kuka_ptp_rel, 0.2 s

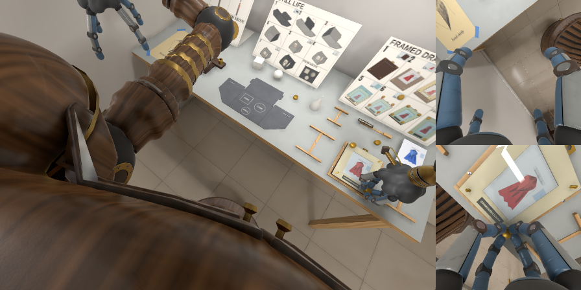R joints 92 53 -94 124 57 -107 124, 485 -435 37, 0 1 -100, -10 -99 -1, 17, tips 0 -19 177, 16 -1 177, 2 18 178, -22 -1 178. L joints -2 80 67 106 -86 -115 -11, 501 639 317, 0 0 -100, 0 -100 0, 195, tips 0 110 179, 110 0 179, 0 -110 179, -110 0 179. Torso joints 315. Base. Camera 91 27 737, 38 20 -90, 45 -89 0

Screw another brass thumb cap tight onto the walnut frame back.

R: PTP_REL {A1 0.07, A2 -5.12, A3 2.77, A4 -0.02, A5 -4.13, A6 -4.50, A7 20.44}
R: GRIP(2.7)
L: PTP_REL {A1 -0.01, A2 -0.06, A3 0.06, A4 0.01, A5 0.07, A6 0.04, A7 0.03}
